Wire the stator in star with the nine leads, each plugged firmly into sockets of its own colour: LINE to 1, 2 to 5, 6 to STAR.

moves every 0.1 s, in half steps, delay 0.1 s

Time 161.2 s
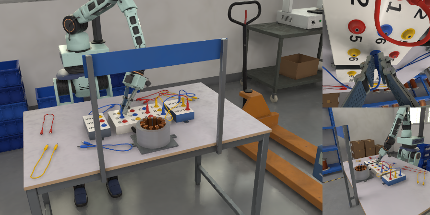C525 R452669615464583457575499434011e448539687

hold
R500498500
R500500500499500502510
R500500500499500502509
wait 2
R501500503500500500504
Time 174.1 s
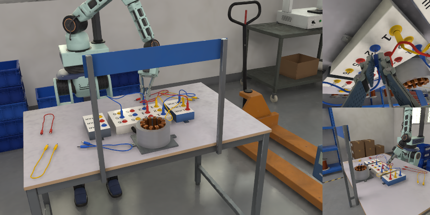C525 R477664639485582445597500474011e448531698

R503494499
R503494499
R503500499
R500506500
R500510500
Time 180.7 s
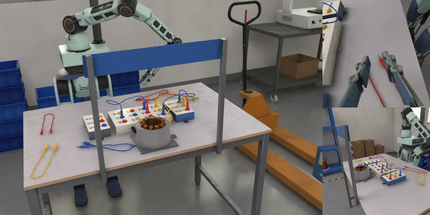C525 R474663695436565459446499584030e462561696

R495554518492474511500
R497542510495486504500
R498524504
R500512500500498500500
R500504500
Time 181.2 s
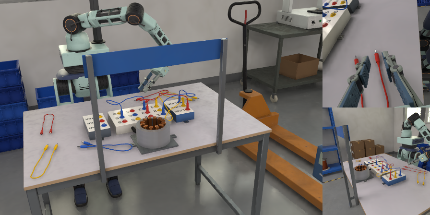C525 R473674698439558445433499574030e466570704

hold
hold
R496506495499502497494
R489512492497500496500
R482518483
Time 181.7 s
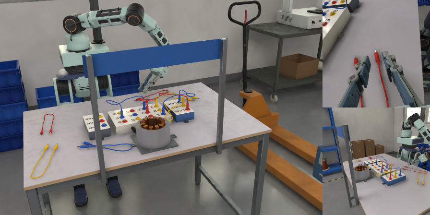C525 R472675698440558445433500574028e466570703

R477524479
R479526480
R483524484e499516486
R490522493
R495518497
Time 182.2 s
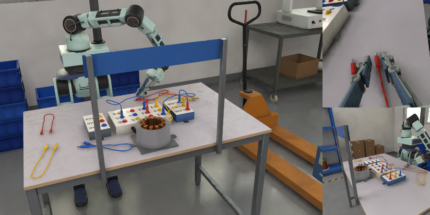C525 R467681693440558444432501574024e465573700

R500512500
R502508501
R500504500
hold
R500504500500500500490
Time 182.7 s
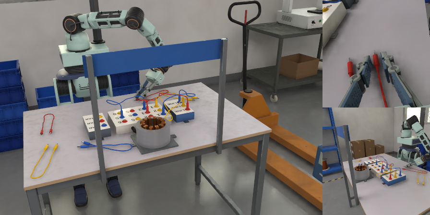C525 R467684693440558444432501574024e465574700

R500504500500500500490
R500504500500500500490
R500502500501500498491
R500502500501500498493
R501502498500500500494
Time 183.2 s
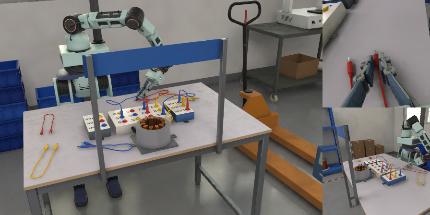C525 R467684693440558444432501574011e465574700

R501502498500500500494
R501502498500500500494
hold
hold
R501490498
R501474498501500498500
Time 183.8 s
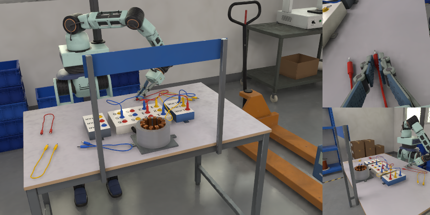C525 R467683693440557444432501573011e465574700

R500448496
R499426493504500497500
R502408488505502496500e470416468
R502398479506504494500
R504394475508504493500
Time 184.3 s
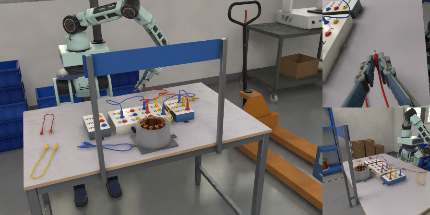C525 R468662690443562447433502574011e459553694

R503394477509504491500
R503394474509504491500
R503398470509504491500e434420476
R505418457513506484500e425428466
R507442440519506478500
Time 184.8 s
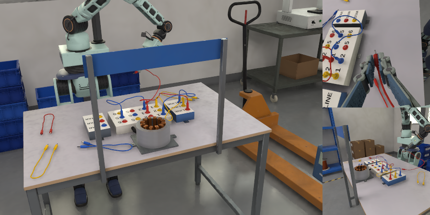C525 R469635682449574456436502577011e440529686

R510466422525508470500
R513486409530512462500
R512494402532512458500
R509496398531510455500
R510498401529510454500e394498440
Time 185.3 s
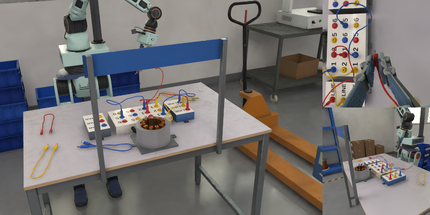C525 R471629657476596483444501583011e412517672

R511500399529512454500e396516435
R511500399529512454500e400532433
R511500399527512453500e403546432
R511502399525512454500e404562433
R508506400523512453500
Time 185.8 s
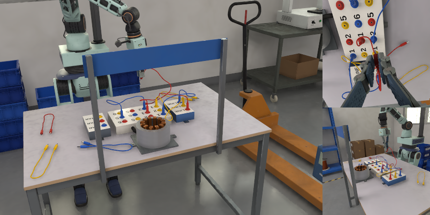C525 R473629632514599508452500588011e390524657

R506522408521510457500
R507542420516510461500
R508562438513508468500
R506570455511506476500
R504556472506504485500
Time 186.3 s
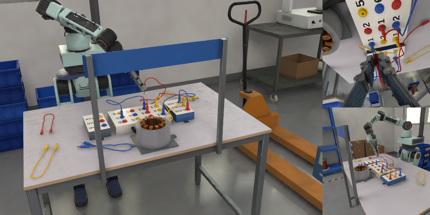C525 R475642609550583522460500592011e371555639

R502536488501504494500
R500516496
R500506500500500500500
hold
hold
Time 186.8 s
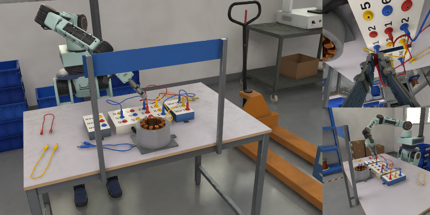C525 R475647607553582522461500592011e370559638

hold
hold
hold
hold
hold
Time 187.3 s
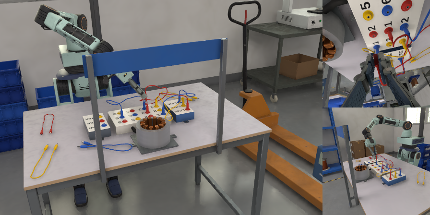C525 R475647607553582522461500592011e370559638

R505512503
R511528506
R516542509
R518550509499500502500
R518552509
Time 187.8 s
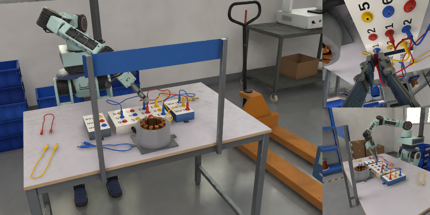C525 R478655609553582523461500592011e373564637

R514548508
R509536505
R504524502
R500516500
R500512500
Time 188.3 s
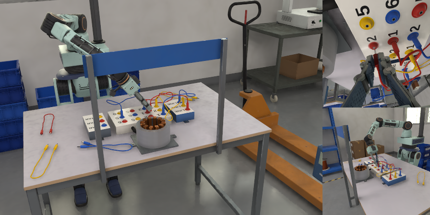C525 R480665610553582522461500592011e376569635

R500510500
R500508500
hold
hold
hold
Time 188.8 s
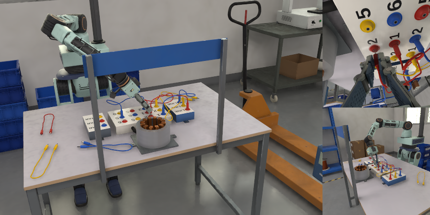C525 R481666610553582522461500592011e376570635

hold
R497510501e498508499
R497518501e502518496
R498522499
R498526499
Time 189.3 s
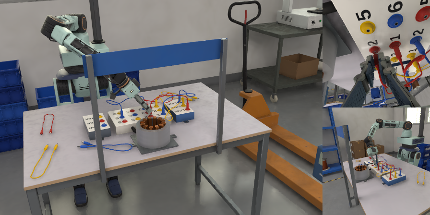C525 R481668610553582522461500592011e376573635

R497524501
R497528501
R498522499
R498514499
R500504500
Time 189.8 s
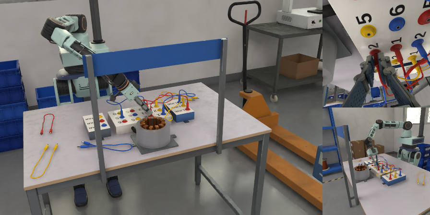C525 R481670610554581523461500592011e375574635

R499494502
R499492502
hold
hold
R500496500
R500498500500500500510
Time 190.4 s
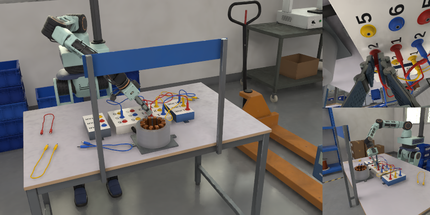C525 R481670610552582522461500592011e376572635

R500498500500500500509
hold
hold
R500500500500500500504
R494494499
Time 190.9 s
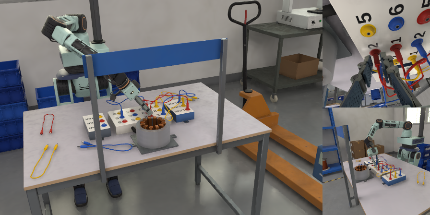C525 R480669610552582522461500592020e376572635

R488482496
R478464490
R470448488
R461430484
R457418483
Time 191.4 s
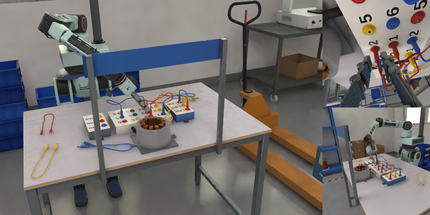C525 R475660608552582522461500592024e370564637

R462418495501508503500
R472432514498516508500
R488452543497530514500e491402538
R502478564498540517500e521388550
R508494574499546520500
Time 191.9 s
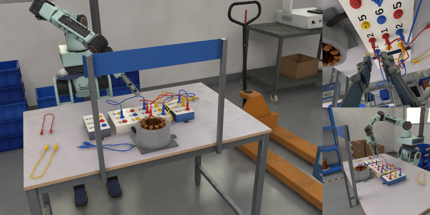C525 R468642613549586511478500598024e366540646

R507500579499548522500
R507500579502550522500
R508498577505550521500
R509498575507550522500
R511500576507550522500
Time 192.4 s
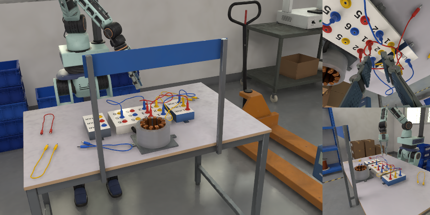C525 R470641634532594492524499597024e393513670

R511498576507550520500
R509498575510550519500
R509500575513550518500
R512502575516550517500
R510504571517548516500
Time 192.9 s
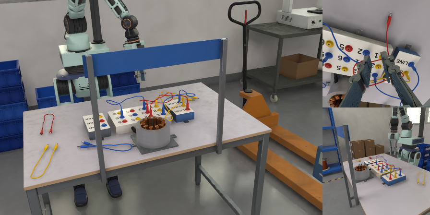C525 R473641655511599491566500575024e411508686

R510512567516546513500
R507538551511536508500
R504564534508524506500e544534478
R503588520505512503500
R501600510503504499500
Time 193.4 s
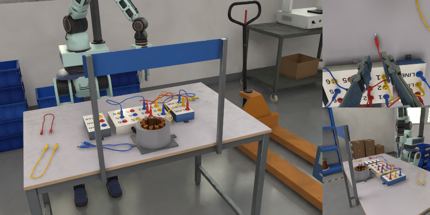C525 R475651669500600500588500548024e423515684

R500598504502502501500
R501582503500502500500
R499556502
R499530502
R500512500
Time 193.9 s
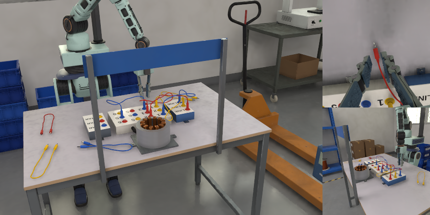C525 R475673670500600501588500547024e434527680

hold
hold
hold
R500508500
R501518498
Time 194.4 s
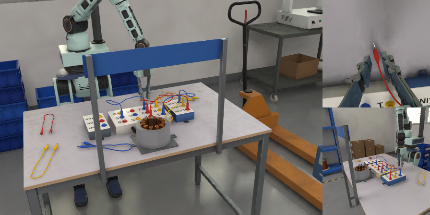C525 R475675670500600501588500547024e434528680

R501528498
R500532500
R500530500
R499524497
R501514498
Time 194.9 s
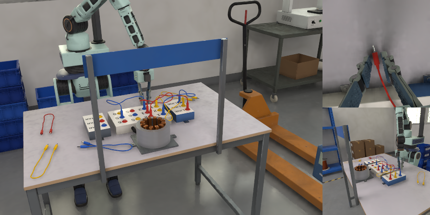C525 R475682670500600501588500547024e438533678

R500510500
hold
hold
hold
R500500500500500500476
hold
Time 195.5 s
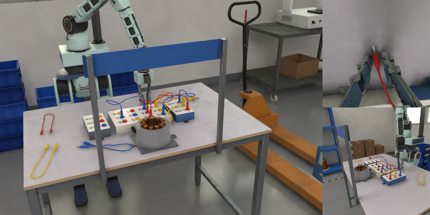C525 R475684670500600501588500547024e439534678

hold
hold
hold
hold
hold
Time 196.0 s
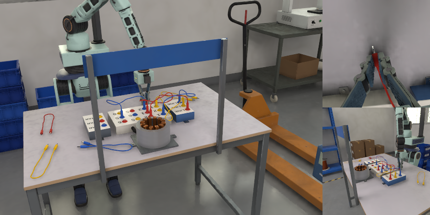C525 R475684670500600501588500547011e439534678

hold
R488494496500502500500
R472488492500504500500
R449482484500504500500
R428478477502506501500
R419480473502508501500
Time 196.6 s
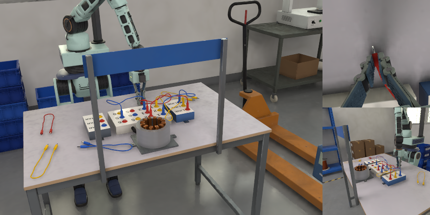C525 R465680666500600501590500544011e433529676

R412484469500508500500
R411496471500508500500
R415506472501508503500
R427514475499508502500
R444520481499506502500
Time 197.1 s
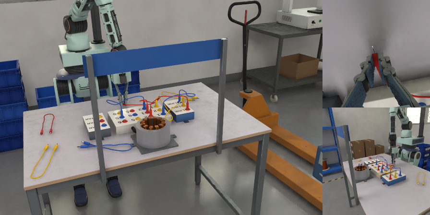C525 R442680658500600501593499537011e421525670

R467520489
R485516494
hold
R500502500
hold
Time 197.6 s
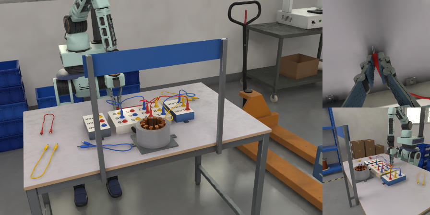C525 R437683657499600501593500536011e421527667

hold
R500500500500500500513
hold
hold
hold
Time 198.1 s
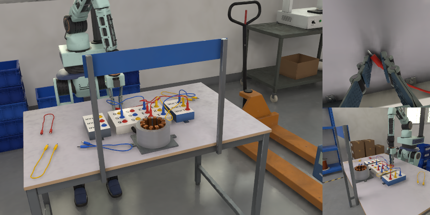C525 R437683657499600501593500536024e421527667

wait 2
R500494500
R500486500
R500468500
R500448500
R500428500501500498506
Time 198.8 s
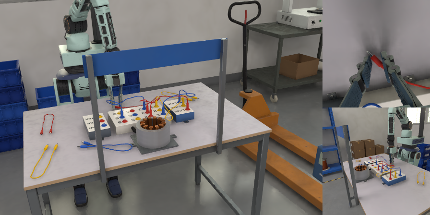C525 R438678657500600501593500536024e417522670

R500412500503500499500e425440525
R501404498504500502500e422444531
R502402496507500504500e429450535
R504418493515500506500
R507444488527500510500
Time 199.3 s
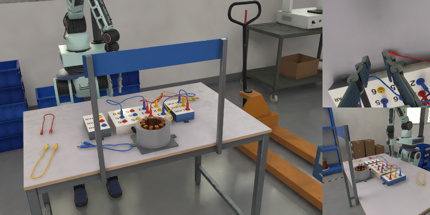C525 R438653657498600504593500536030e399508678

R510470481538500514500
R514492478548500517500
R512502477552500517500
R512506477551500519500
R511516479548500517500
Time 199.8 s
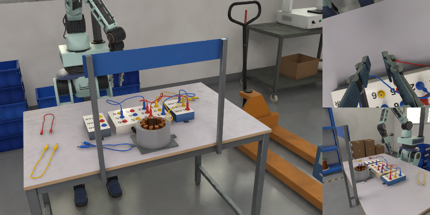C525 R440647651485590542594499535030e401527658

R510530481542500516500
R505554487530500512500
R504582493519500508500
R503592499508500502500
R502588501502500501500
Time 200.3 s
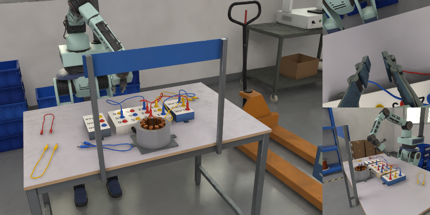C525 R442661647476571566594500535030e410555644

R500568500
R498544499
R498522499
R501508498
hold
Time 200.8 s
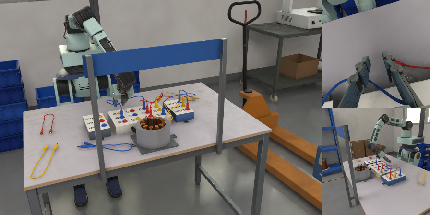C525 R442674647475571566594500535030e412563643

hold
hold
R502484501
R502466501499500502500
R500438500499498502500e489458508
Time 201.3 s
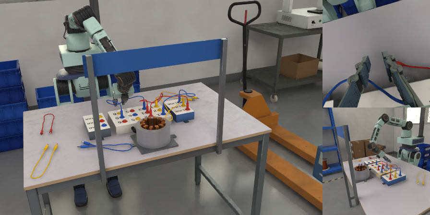C525 R442672647475571566594500535030e412562643

R502414501
R502402501500496500500
R504402502502492501500
R508420502502484501500
R516442504500476500500
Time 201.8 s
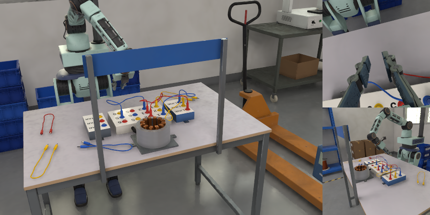C525 R443646648471572563591500542030e410544649

R524468506500464500500
R529488509500452500500
R531500510500448500500
R531500510498448499500
R531500510498448499500
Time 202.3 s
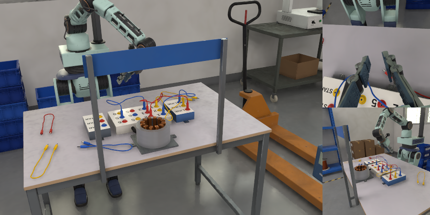C525 R451642650448572545565501576030e423545656

R530500512499448497500
R530502512499448497500
R528502511499448497500e533498527
R528506511499450497500
R523516508499456497500
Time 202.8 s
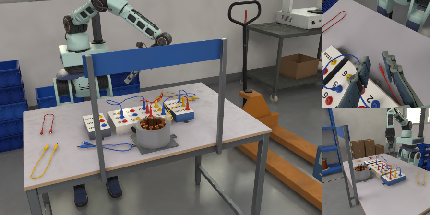C525 R459642653434574515522500598030e434545664

R519540508499466497500
R511568506498478499500
R506588501500490500500
R504596502501496498500
R500592500
